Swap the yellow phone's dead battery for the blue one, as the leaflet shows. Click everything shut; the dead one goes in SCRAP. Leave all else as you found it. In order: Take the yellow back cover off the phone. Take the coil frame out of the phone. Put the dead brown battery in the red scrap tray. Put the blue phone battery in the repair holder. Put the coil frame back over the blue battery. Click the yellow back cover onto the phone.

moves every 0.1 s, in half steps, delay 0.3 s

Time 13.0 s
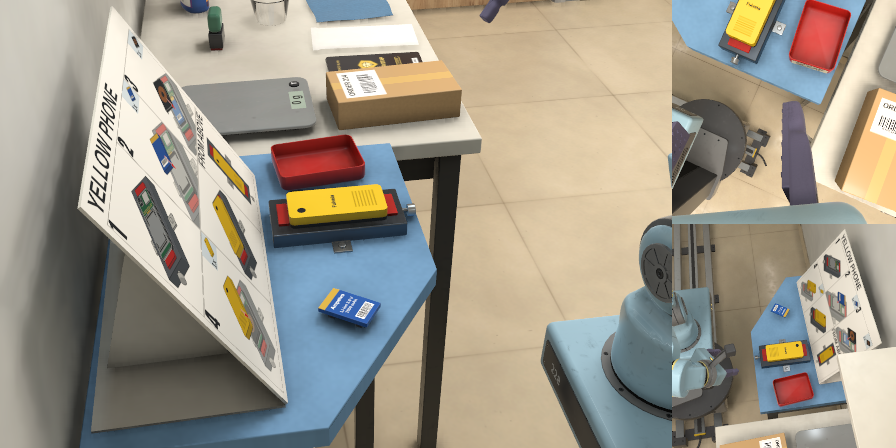C537 R531597503443573463436488576072e592545447

hold
R495504497500502500500
R490512490500504498500
R479524480499510496500
R467534470499514496500
R455546461497518497500
R445558455497524495500
R442562449497526495500
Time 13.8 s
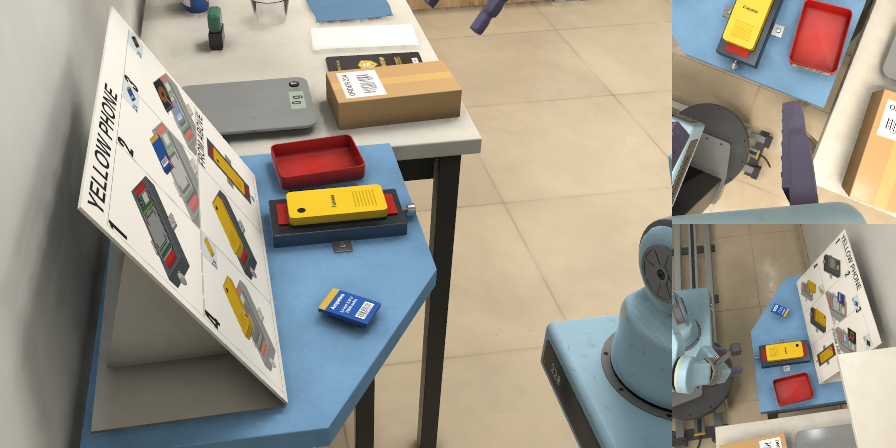C537 R528600500442574466440489579072e591544446

R442564447495526495500
R440566448495526495500
R437566446497528495500
R439564446497528497500
R439562446495526497500
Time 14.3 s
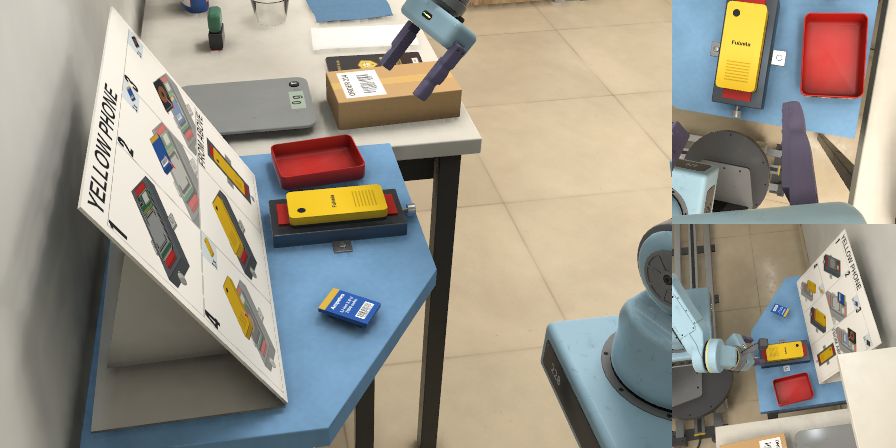C537 R513617487439576476458495591072e590543441

R445558453496524499500
R454550459496520499500
R467538468498516498500
R475526479498512500500
R485514487
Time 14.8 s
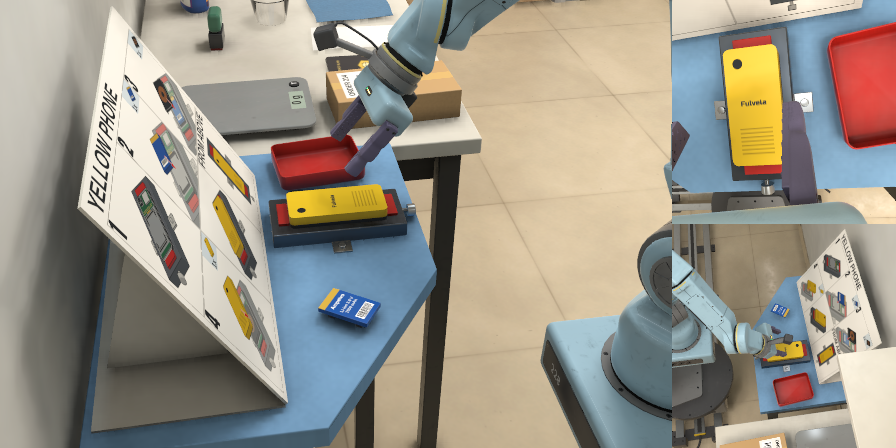C537 R497634473437577489481499598072e583544441

R495504495500502500500
R500500500
hold
hold
R503506503500500498500
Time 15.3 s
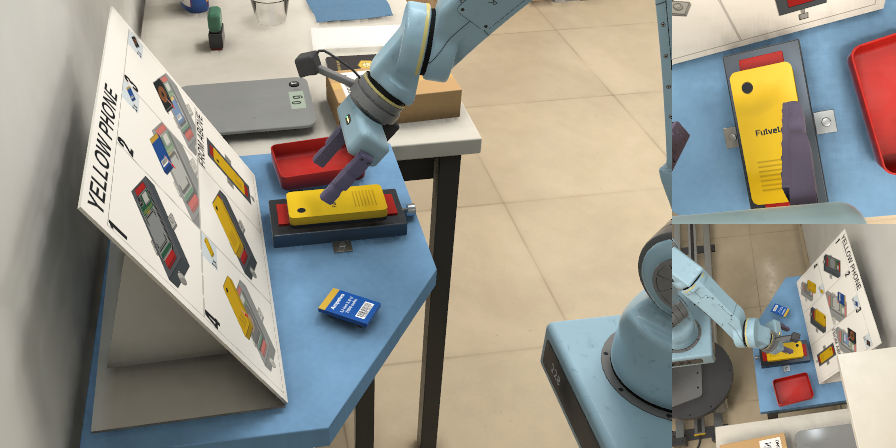C537 R492638469437577493488500599072e579545443

R506516507499498496500
R509528512501498494500
R512536516502498491500
R511536512502500491500
R508530507501500494500
R506522499
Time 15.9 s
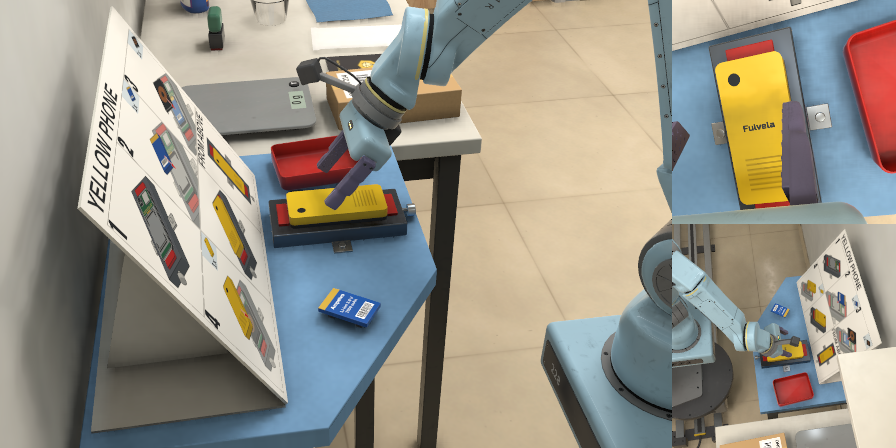C537 R494643471440579492487500599072e577546445

R503520495
R501512496
hold
hold
R500500500
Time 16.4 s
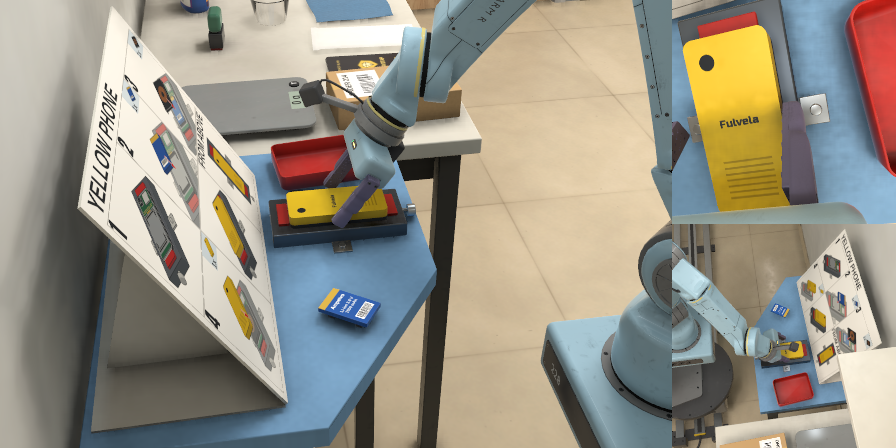C537 R495650472443582492487500599072e574548449

R500502500500500500460
R500502500500500500460
R500500500500500500460
R500498500500500500460
R500498502500500500490
R500498502500500500490
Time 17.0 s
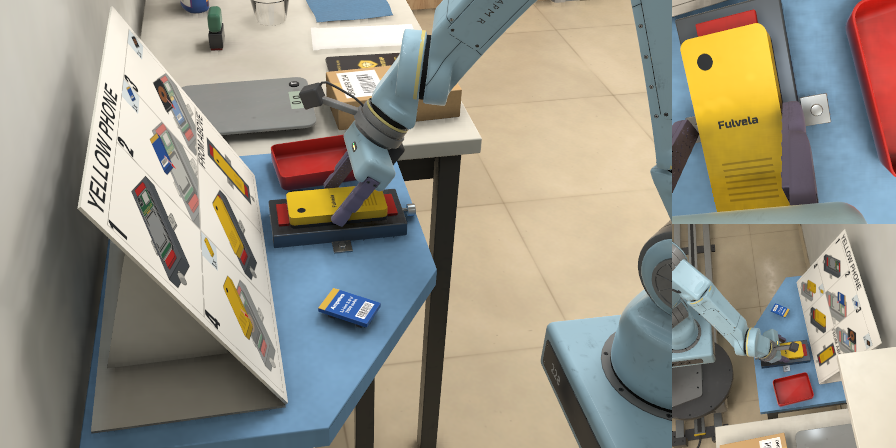C537 R495650471443582493487500599059e574548449

R500498502500500500490
R500496502
R500490502
R500484502
R500482502
R498482500
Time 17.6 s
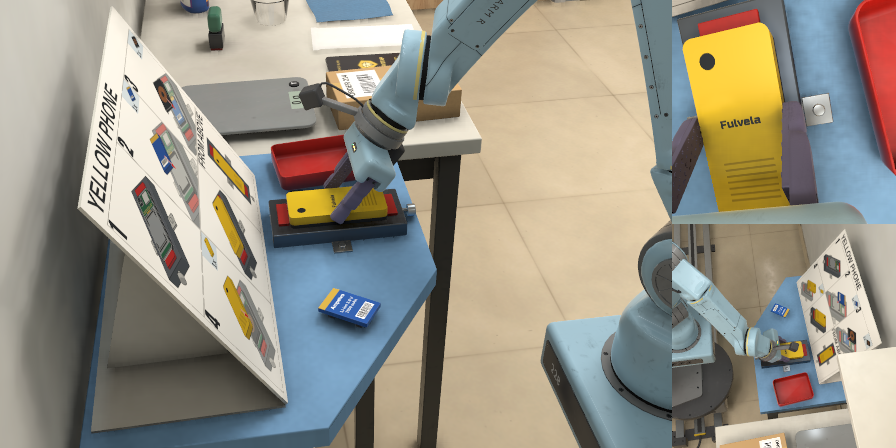C537 R495650471443582492487500599057e574548449

R500480500
R500486500
hold
hold
hold
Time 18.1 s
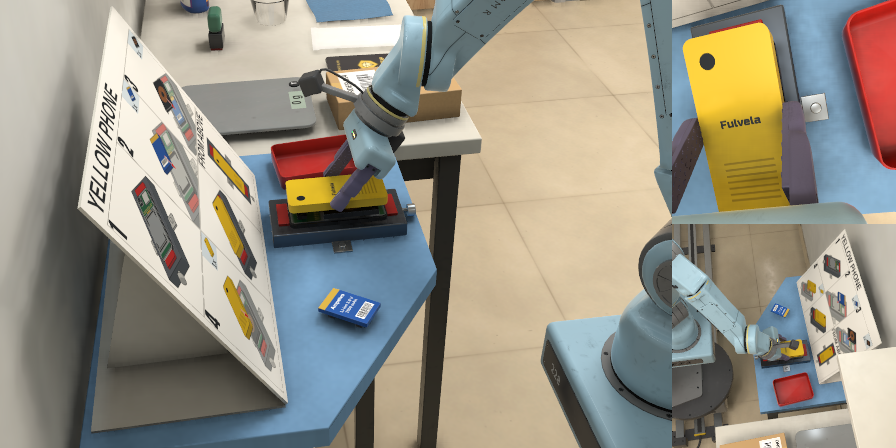C537 R495645472443582492487500599057e576547446

R506496489
R513494473
R524494450500496500500
R531496434500490500500
R538502420500484500500
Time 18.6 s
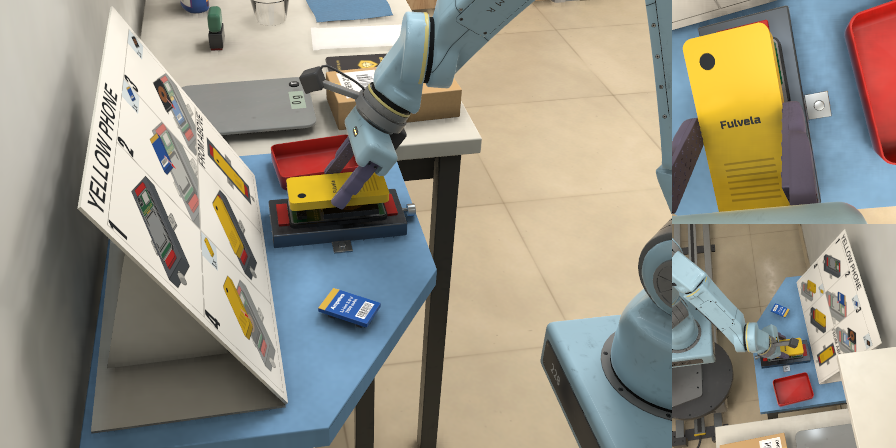C537 R496644470443582492487500599057e577546445

R538512420498480500500
R528532441498486500500
R517552466500494500500
R509554484
R503540495e472510533
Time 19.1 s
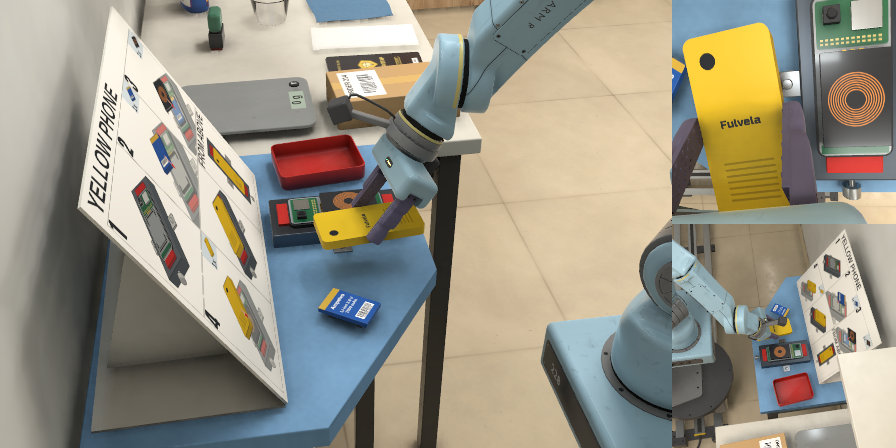C537 R505645451444581485475500597057e584544436

R500526500
R500516502
R500508500
hold
R500502500
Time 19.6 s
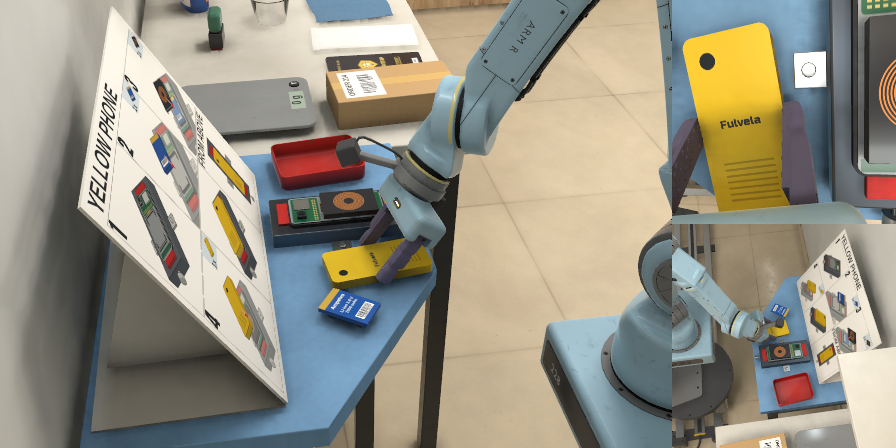C537 R507656448444581484473500596057e578546442

hold
R500502500500500500510
R500502500500500500509
hold
hold
hold
